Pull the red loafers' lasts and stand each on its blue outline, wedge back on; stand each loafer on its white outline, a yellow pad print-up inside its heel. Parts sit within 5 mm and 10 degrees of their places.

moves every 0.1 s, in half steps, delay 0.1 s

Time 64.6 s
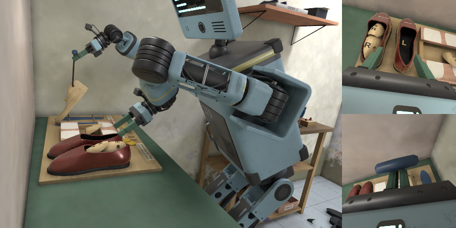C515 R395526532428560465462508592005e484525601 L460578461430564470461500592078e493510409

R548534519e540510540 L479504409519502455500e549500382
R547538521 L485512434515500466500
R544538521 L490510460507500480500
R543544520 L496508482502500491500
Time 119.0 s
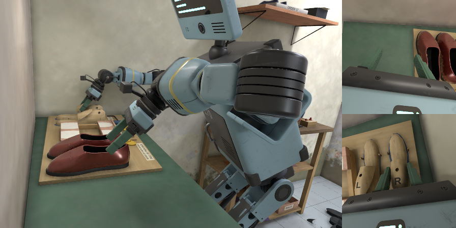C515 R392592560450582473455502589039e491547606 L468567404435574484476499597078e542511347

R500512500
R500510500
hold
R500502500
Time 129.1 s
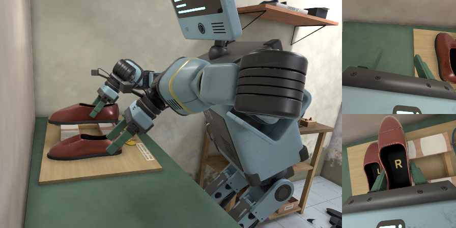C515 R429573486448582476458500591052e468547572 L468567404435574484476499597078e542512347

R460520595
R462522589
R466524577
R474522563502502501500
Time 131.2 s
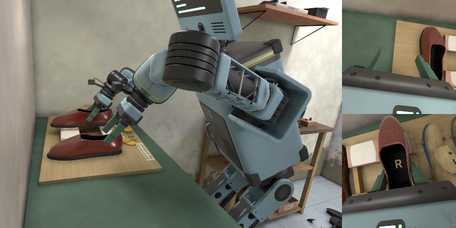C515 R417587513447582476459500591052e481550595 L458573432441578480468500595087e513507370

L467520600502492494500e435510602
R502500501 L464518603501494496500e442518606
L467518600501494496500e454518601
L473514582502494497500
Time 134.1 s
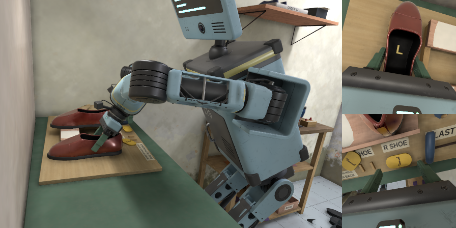C515 R460590532501600500459501591086e488544604 L439596462448582477460500592064e491524406

hold
L500500500500500500494
hold
L500500500500500500494
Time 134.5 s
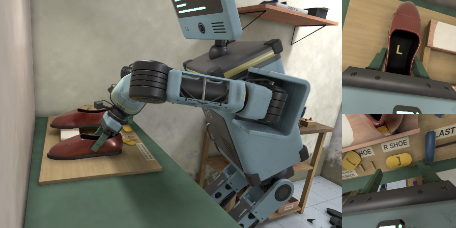C515 R460590532501600500459501591086e488544604 L439596462448582477460500592058e491524406

hold
R500504500 L500500500500500500494
R500510500
R500522500
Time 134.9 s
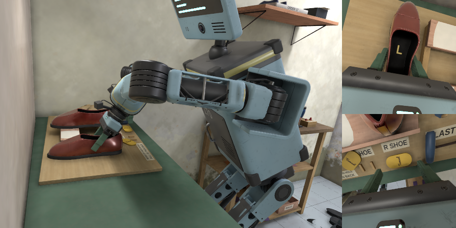C515 R460590532501600499459501591086e488544604 L439596462447582477460500592054e491524406

R500532500 L500500500500500500494
R500538500 L500500500500500500494
R500538500
R500532500
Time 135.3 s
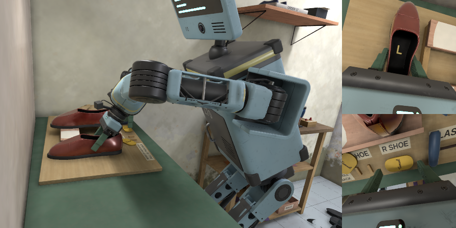C515 R460596532501600500459501591086e488546604 L439596462447582477460500592053e491524406

R500522500 L500500500500500500504
R500514500
hold
hold
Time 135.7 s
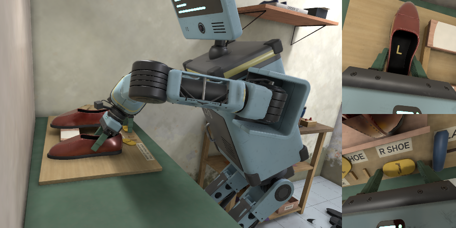C515 R460602532501600499459501591086e489549604 L439596462448582477460500592052e491524405

R500500500500500500481
hold
hold
hold
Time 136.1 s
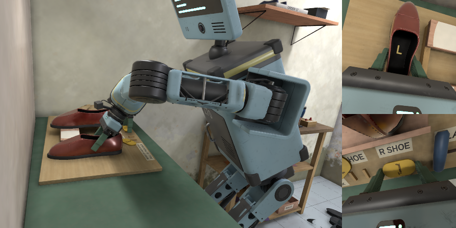C515 R460602532501600499459501591076e489549604 L439596462448582477460500592052e491524405

hold
hold
hold
hold
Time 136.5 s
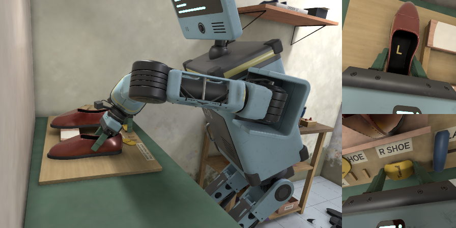C515 R460602532501600499459501591067e489549604 L439596462448582477460500592052e491524406

hold
hold
hold
Le500514493
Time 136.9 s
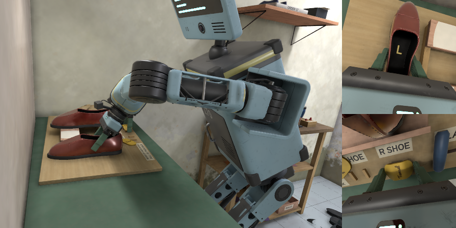C515 R460602532501600499459501591067e489549604 L439596462448582477460500592052e491524405

Le500528490
L500498500e500534490
L499492502e501528488
L498480503e502512491
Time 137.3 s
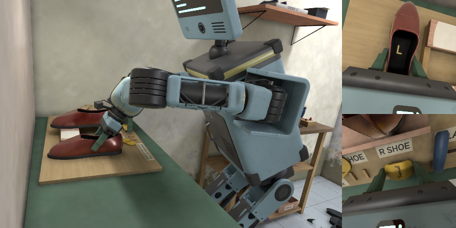C515 R460602532501600499459501591067e489549604 L439596462448582477460500592052e492528404

L497460508e501486498
L492446517
L486438535
L479440554
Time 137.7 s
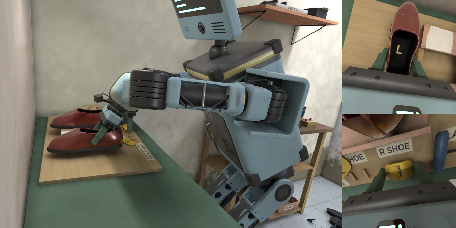C515 R460602532501600499459501591067e489549604 L438589463448582478460500592052e492527404

L472454574
L468476586
L468494586
L472508574
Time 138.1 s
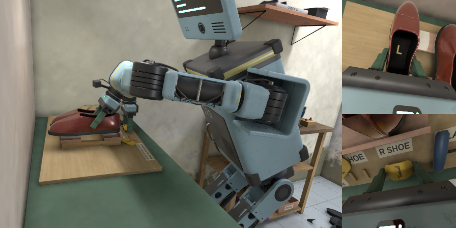C515 R460602532501600500459501591067e489549604 L433580478448582477460500592052e490525419

L480514550
L489514527
L496506509
hold
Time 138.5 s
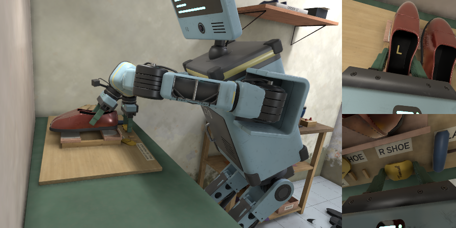C515 R460602532501600499459501591067e489549604 L428582489448582477460500592052e490528432

L500498500
hold
L500500500
L500506500
L500512503500498500500
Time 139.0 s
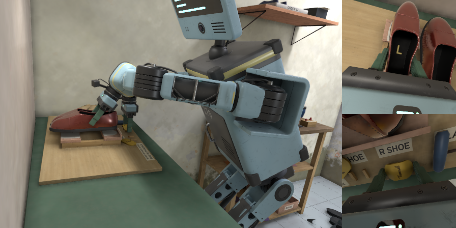C515 R460602532501600499459501591067e489549604 L428582489448582478460500592052e490528433

L500518503e500524503
L500520503e499530504
L500516500e500526500
L500508500e500516500
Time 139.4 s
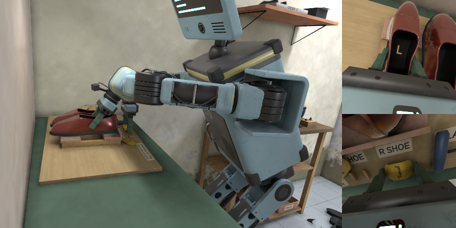C515 R460602532501600499459501591067e489549604 L428586490448582477459500591052e490532433

L501504498
L500502500500500500535
hold
hold
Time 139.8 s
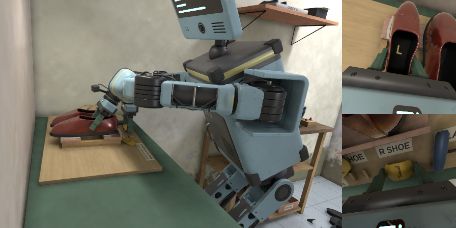C515 R460602532501600499459501591067e489549604 L428587490448582477459500591062e490534433

hold
hold
hold
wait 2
L504488501
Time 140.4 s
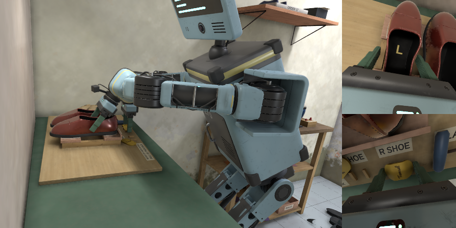C515 R460602532501600499459501591067e489549604 L428587490448582477459500591087e490534433

L510474500
L516458505
L522446507
L526438505499500502500
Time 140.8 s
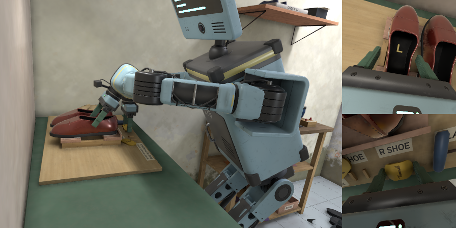C515 R460602532501600499459501591067e489549604 L431581491448582477459500591087e490532433

R500498500 L528442493
R500490500502502501500 L532458461499502502500
R498478499502504501500 L534474428499504502500
R490458493500510500500 L539486402500506503500
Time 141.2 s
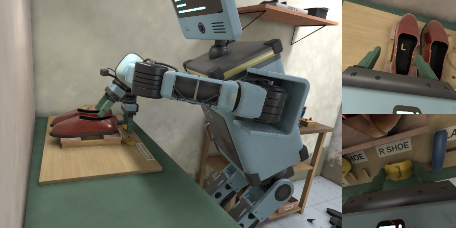C515 R460601532500600500460500592067e489548604 L437570486446581477460500592087e490525427

R480436490500522500500 L542492389499506504500
R468416486500538500500e473468479 L543496384498506503500
R459404481500550500500 L543496384498506503500
R454412478500556500500 L541496383498506503500
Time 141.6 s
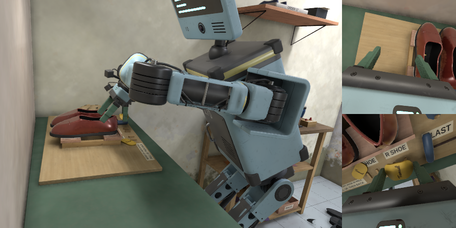C515 R455586530500600500480500598067e485544601 L446568463443579479465499594087e492523402

R451430475500562500500e465464461 L542498381498506503500e553494380
R442456474500570500500e466462459 L542498381498506503500e567494382
R433476472500580500500e467474455 L543496384498508503500e580500385
R430492470500584500500 L541496386498506503500e590504388
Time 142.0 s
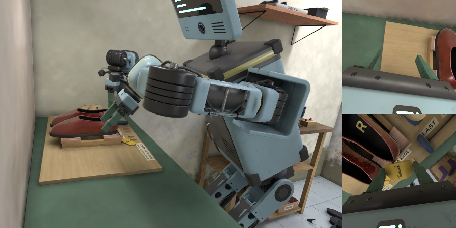C515 R443573524500600500528500596067e478536593 L455567438439577481470499595087e504522376

R430498467500586500500 L541496386499506504500e604506396
R433500469500582500500 L542496389498506503500e614508403
R439498474502574501500 L539494396498506503500e617510418
R456502482502556501500 L530498420499504502500e595512444
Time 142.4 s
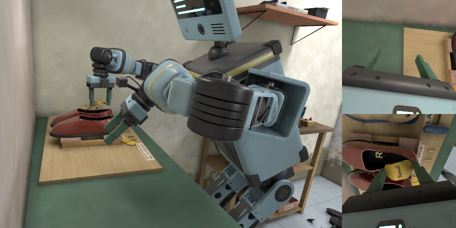C515 R429572518501600499578500562067e471535582 L464566414436575484475500597087e526524354

R468498486500538503500 L519496449499502502500e567504465
R484502495499520502500 L508500476
hold
L500502500500500500500
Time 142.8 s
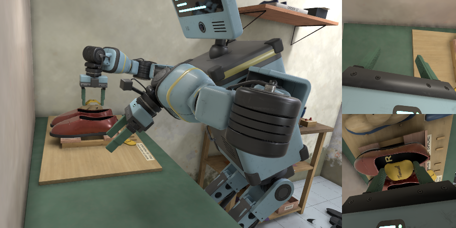C515 R423572515500600500591500541067e468534575 L468566404435574484476500597087e541525345

L500498500
hold
hold
hold
R498510499
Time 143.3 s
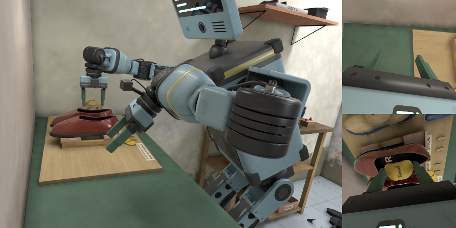C515 R423572515500600499591500541067e469534576 L468566404435574484476500597087e541525345

R498520499
R499534502
R500542503500498500500
R500546503
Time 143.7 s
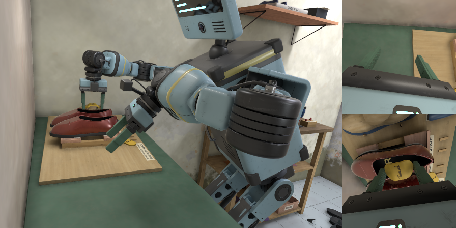C515 R423577515500600500591500542067e469536576 L468566404435574484476500597087e541525345

R502544501
R502538501
R503534502
R502530501
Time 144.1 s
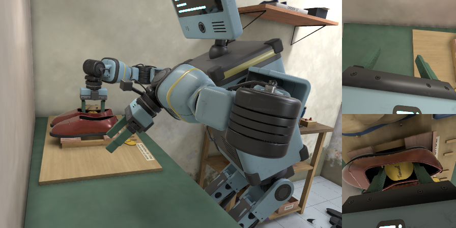C515 R423586516500600499591500542067e469540577 L468566404435574484476500597087e541525345

R504526501
R503518500
R502512501
hold
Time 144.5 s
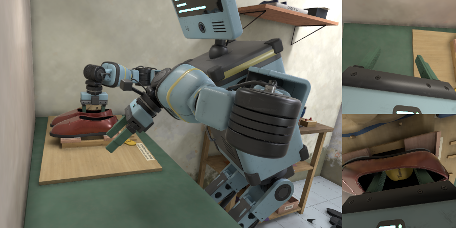C515 R424591516500600499591500542067e470543578 L468566404435574484476500597087e541525345

R500502500500500500513
hold
hold
hold
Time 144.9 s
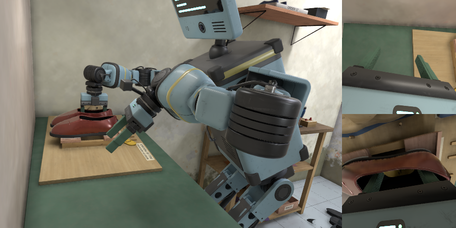C515 R424591516500600499591500542080e470543578 L468566404435574484476500597087e541525345

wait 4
R500498500502500497500
R500496500504500491500
R501494498506500485500
R500492500508500483500
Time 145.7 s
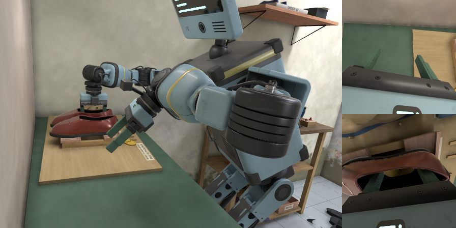C515 R424591516503600501591497542080e469543576 L468566404435574484476500597087e541525345

R500492500506500485500
R500494500506500489475
R502498501
R503500502
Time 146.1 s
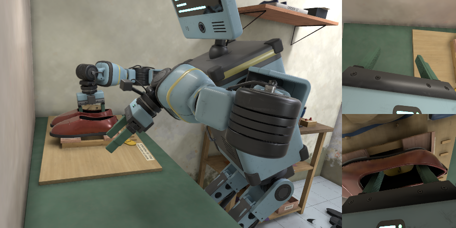C515 R424590516514599506590485542080e467541570 L468566404435574484476500597087e541525345

R508502503
R509502504
R511502506
R511502506
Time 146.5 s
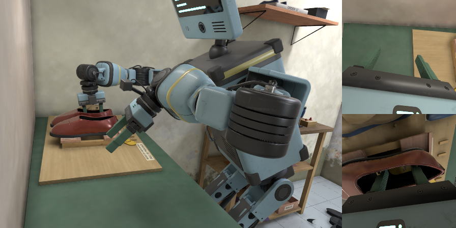C515 R425590516514599506590485542055e468542571 L468566404435574484476500597087e541525345

R509502504
R506500502
hold
hold
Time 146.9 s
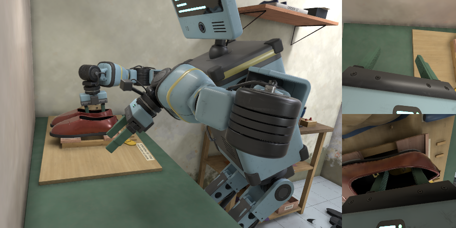C515 R427590517514599506590485542055e468542573 L468566404435574484476500597087e541525345

R496498499
R492494497499500502500
R488484493498500506500
R483472492497500508500
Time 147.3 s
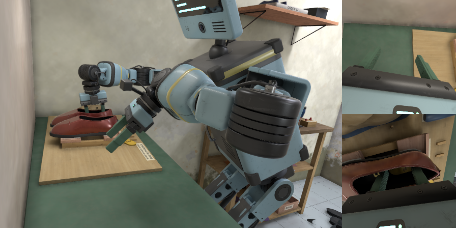C515 R426589517514599506590485542055e468542573 L468566404435574484476500597087e541525345

R485456494496500509500
R488444493494500511500
R489438494496500512500
R492444497494500511500
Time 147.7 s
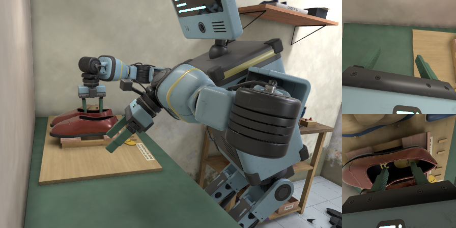C515 R423581516507600503590493542055e468538573 L468566404435574484476500597087e541525345

R494456498496500509500
R496472499
R498484499499500502500
hold
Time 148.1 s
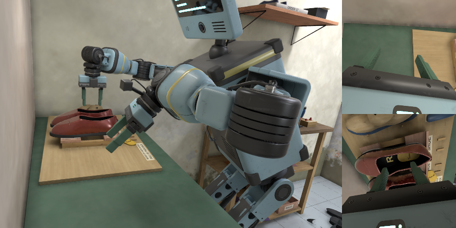C515 R422571515500600500591500542055e468534574 L468566404435574484476500597087e541525345

R500500500
hold
R501502498500498500475
R508502496500488500500
R519500492500476500500
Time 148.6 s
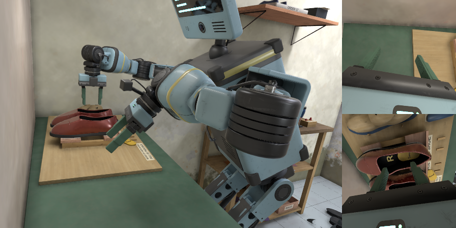C515 R422570515500600499591500543051e468534574 L468566404435574484476500597087e541525345

R534500485500458500500e503488510
R545500481500442500500e503478512
R554500478500432500500
R558500476500426500500
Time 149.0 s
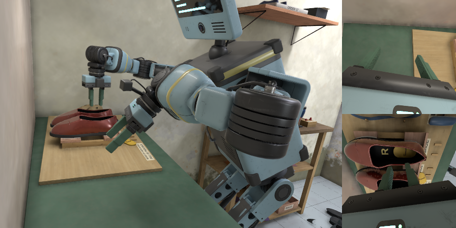C515 R428571512500600500574500567030e469532576 L468566404435574484476500597087e541526345

R559500475500424500500
R561500473500424500500
R558500474500428500500
R554500476500430500500
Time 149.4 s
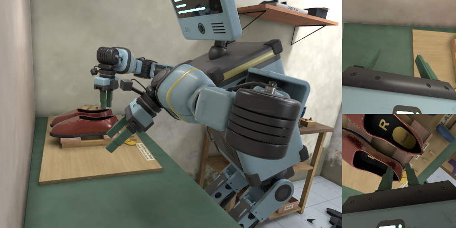C515 R441571507500600500528500596030e469532577 L468566404435574484476500597087e541526345

R555504477501428498500
R559510475501424498500
R559532475500424500500e497512490
R558558474500426500500e497524490
